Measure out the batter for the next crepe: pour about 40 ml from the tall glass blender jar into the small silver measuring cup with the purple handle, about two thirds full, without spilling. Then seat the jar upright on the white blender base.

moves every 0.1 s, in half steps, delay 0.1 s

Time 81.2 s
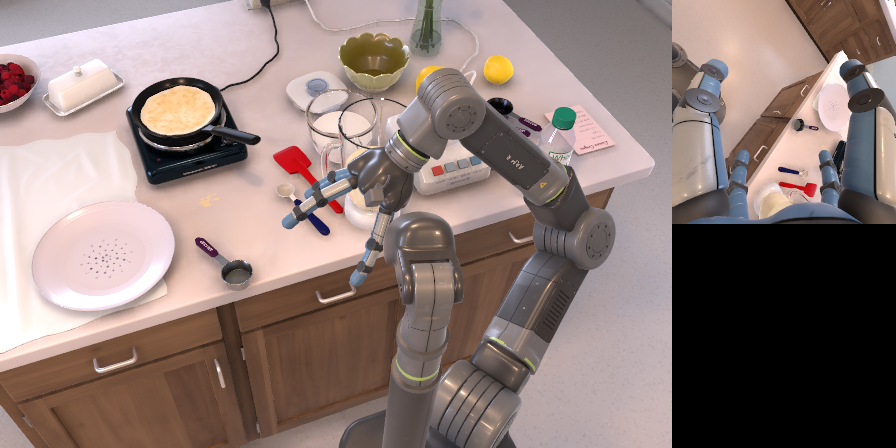C550 R497698412439575475462500592150t500414647i586500647m500586647r414500647e594721429

hold
Rt500498499i503500499m500503499r497500499
Rt500490495i510500495m500510495r490500495
Rt500481488i520500489m500520489r480500489
Rt500476483i524500484m500524484r476500484
Rt500481485i520500486m500520486r480500486
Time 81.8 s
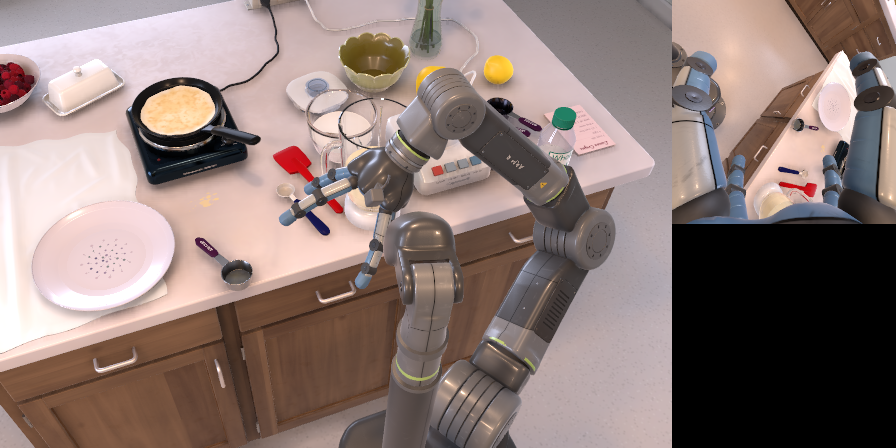C550 R497698412439575475461500592150t500397636i602500638m500602638r398500638e594721429

hold
Rt500497496
hold
hold
hold
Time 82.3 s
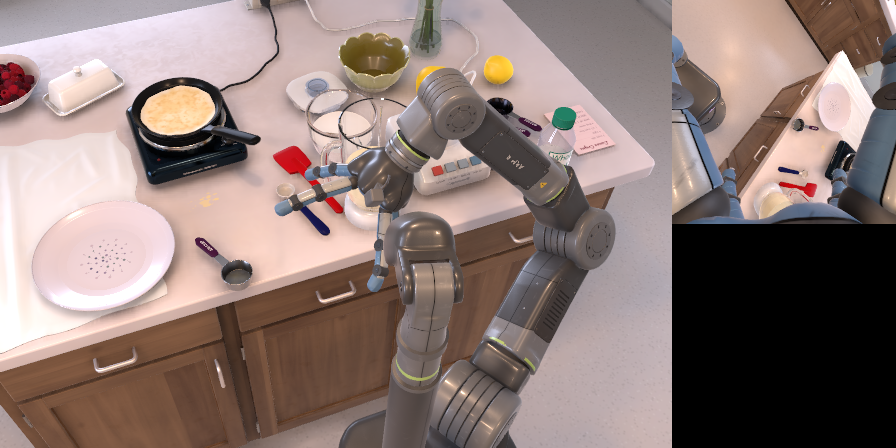C550 R497698412439575475461500592150t500387627i614500629m500614629r386500629e594721429

R501502502502502499500
R501508506504508498500
R502514513506514499500
R502520519510524497500
R503526525513530498500
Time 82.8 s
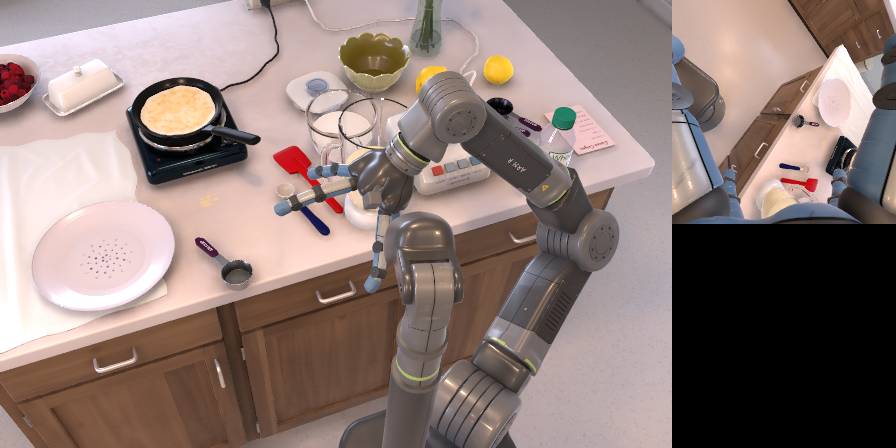C550 R497700414438576481468497595150t500387627i614500629m500614629r386500629e597721428

R502534528516538497500
R504538531518542496500
R505540533520544495500
R504540536521544497500
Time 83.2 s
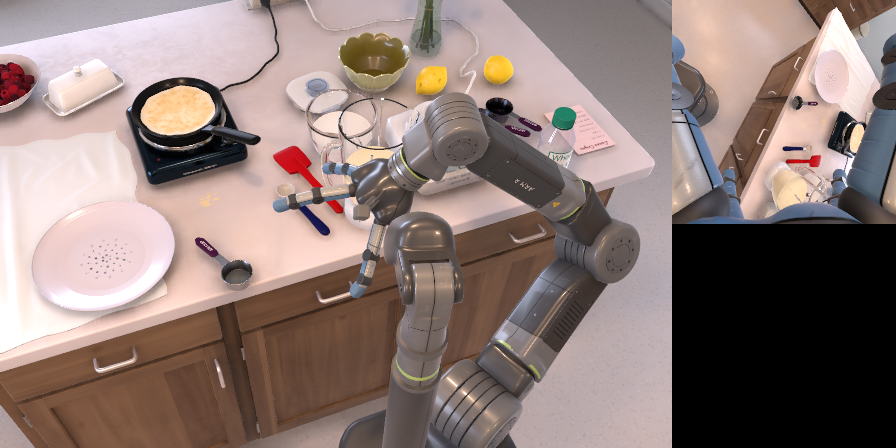C550 R498705419438578502489489599150t500387627i614500629m500614629r386500629e603719420

R503540534521544497500
R503542534521546497500
R503542534518546496500
R502542537518546496500e518474449
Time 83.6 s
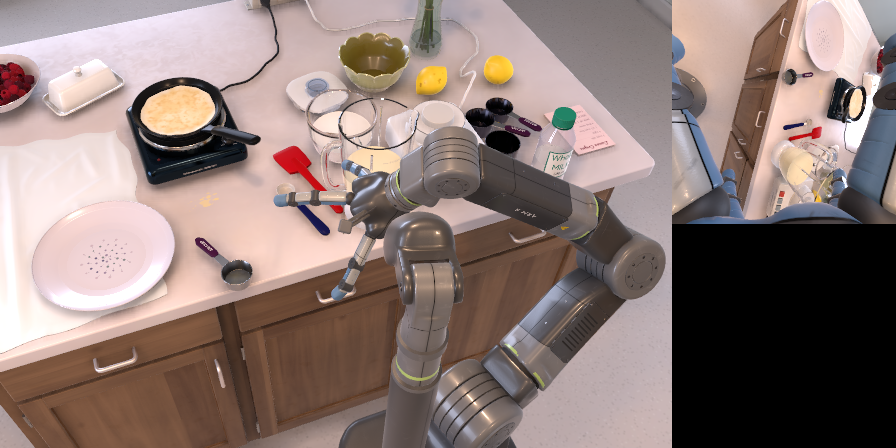C550 R498712426443578527515477596150t500387627i614500629m500614629r386500629e609716411

R501542535520544495500
R501542535520544495500
R501542535521544497500
R502542537521546497500
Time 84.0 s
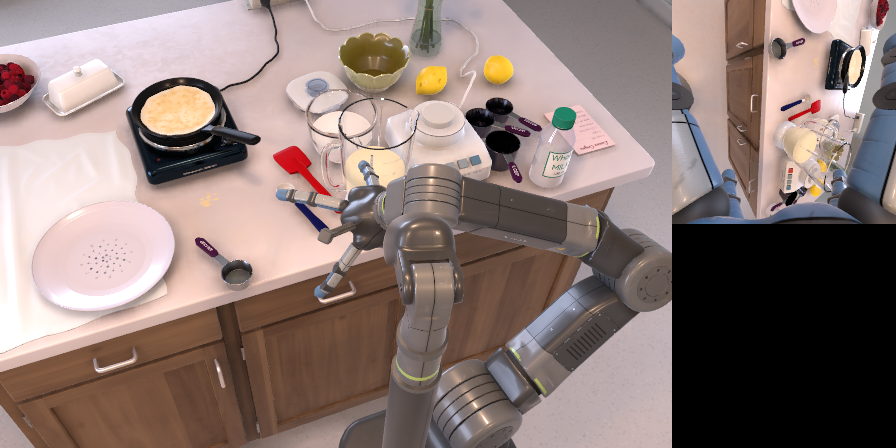C550 R499719432455575548537467587150t500387627i614500629m500614629r386500629e610710403

R502542537521544497500
R504542536520544495500e476446450
R506544541522544496500e469446455
R512548548522544496500
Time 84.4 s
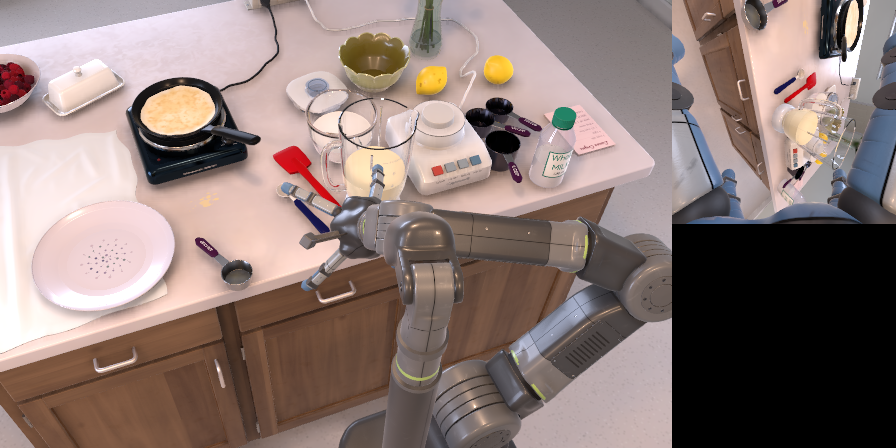C550 R500726439471569566557456570150t500387627i614500629m500614629r386500629e607702394

R518552556526542494500
R523554562526540494500
R528556567530538492500
R530558572531536494500
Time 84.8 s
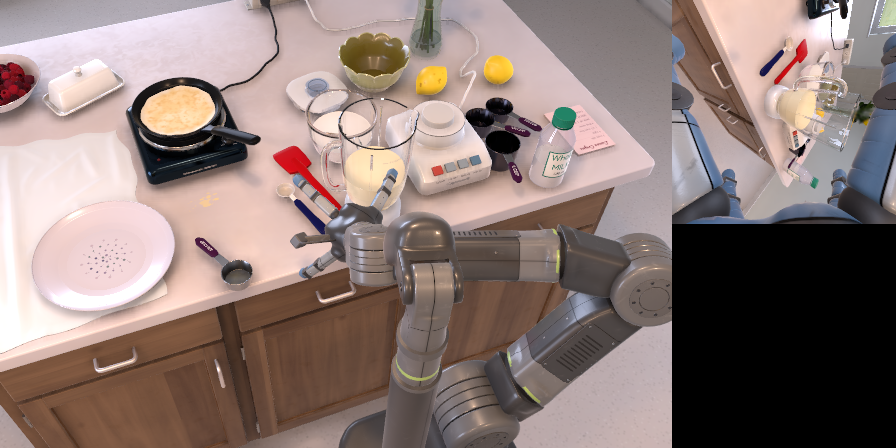C550 R504734449491559580569446547150t500387627i614500629m500614629r386500629e600692386

R533558573531536494500e419440470
R532556571528534493500e403440478
R528550564526530494500e397444485
R523540553522526494500
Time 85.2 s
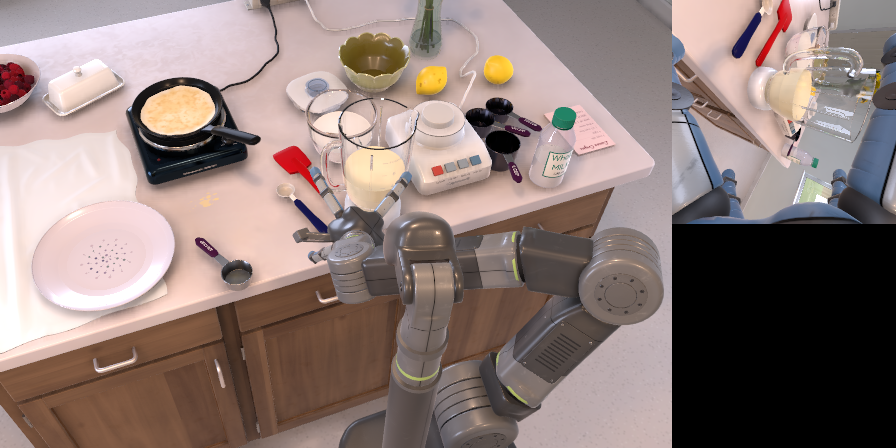C550 R509743461510545589574437523150t500387627i614500629m500614629r386500629e585682381

R518530538516518497500
R511518523510512497500
R506510513506506499500
hold
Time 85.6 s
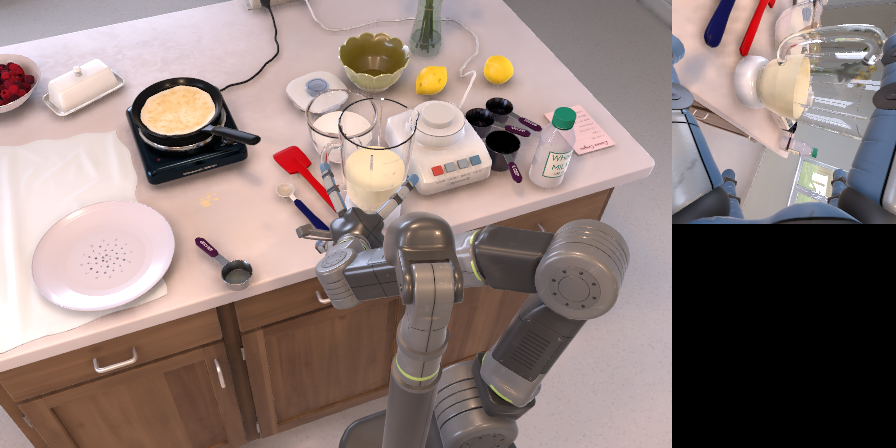C550 R512747467519538591575435512150t500387627i614500629m500614629r386500629e574678380

hold
hold
R501500502
R502502504502500499500
R504504509504500498500
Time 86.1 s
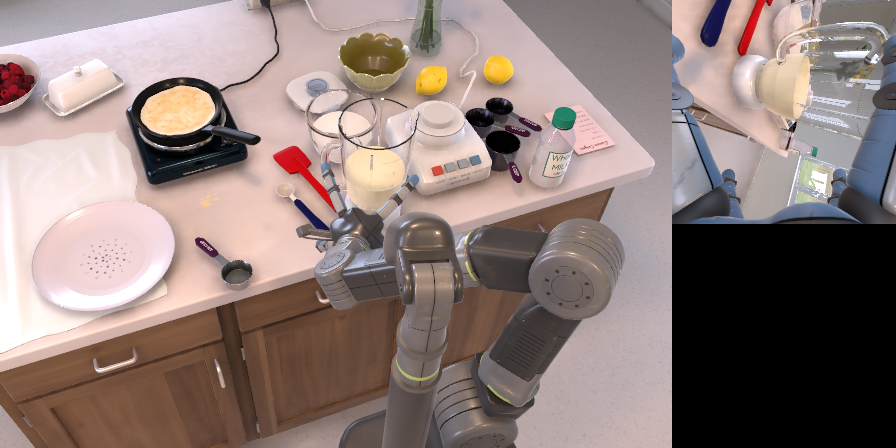C550 R512747467519537591575434511150t500387627i614500629m500614629r386500629e573678380

R508510521512502497500
R511516532518502496500
R514520544524502495500
R520522550526502494500
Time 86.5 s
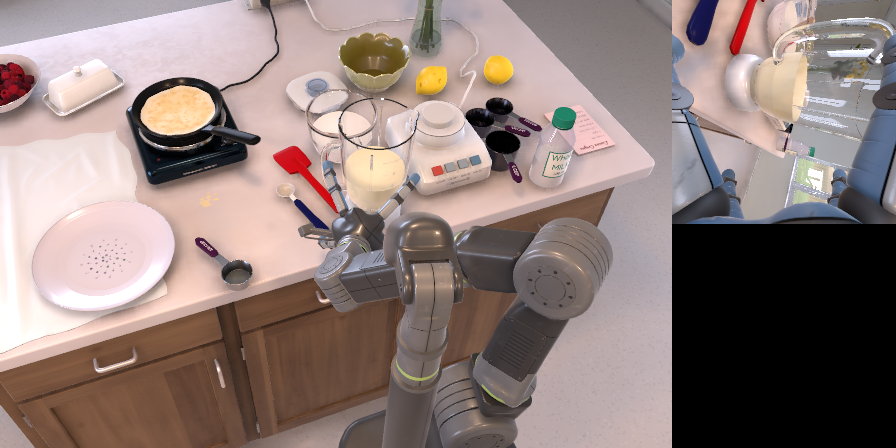C550 R514749472521529594573432505150t500387627i614500629m500614629r386500629e565675379

R519524553528502493500
R519524553528500493500
R516520552526496494500
R513512549522492496500
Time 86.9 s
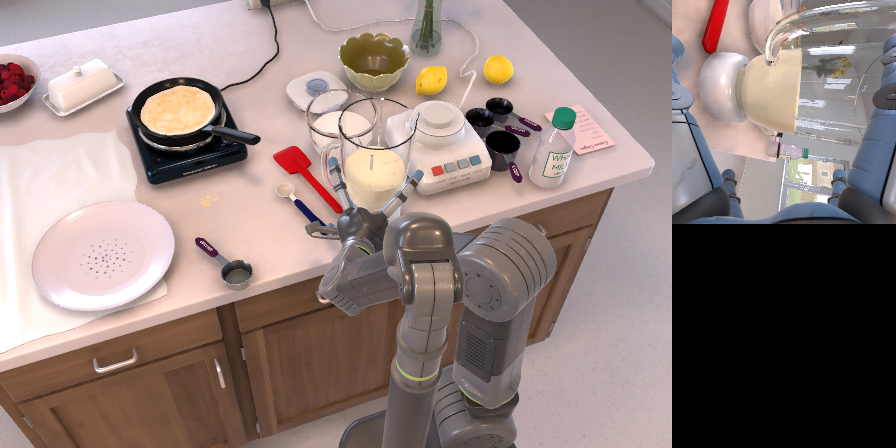C550 R517753481522513597571430493150t500387627i614500629m500614629r386500629e543674377

R511508546521486497500
R507504543517482498500
R506506539513480498500
R503506534506480499500
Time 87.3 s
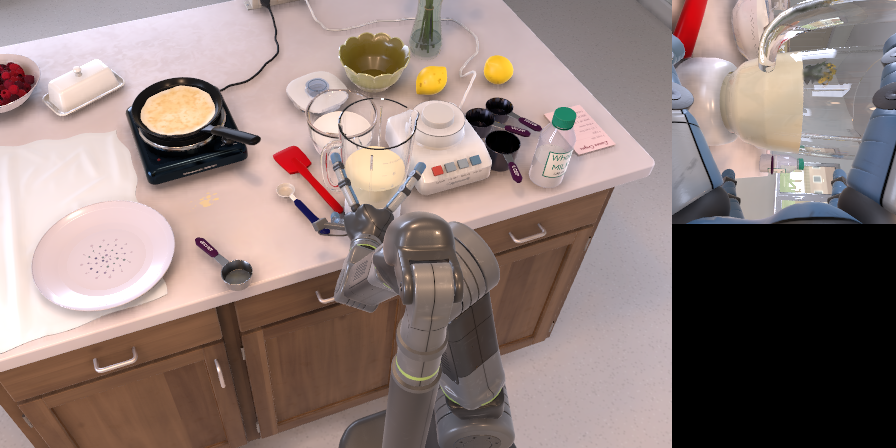C550 R518753488514502599571430492150t500387627i614500629m500614629r386500629e530677378

R501508530500480500500
R500510527497482499500e489504510
R499510525496482500500e493504508
R497510521496484500500
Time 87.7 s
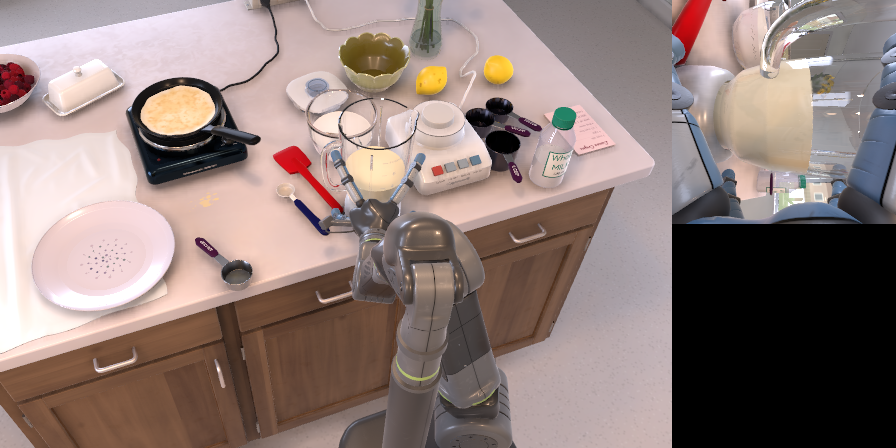C550 R518755493503502600571429500150t500387627i614500629m500614629r386500629e527678380

R502506517496488500500
R499504512
hold
R499500503500498500500
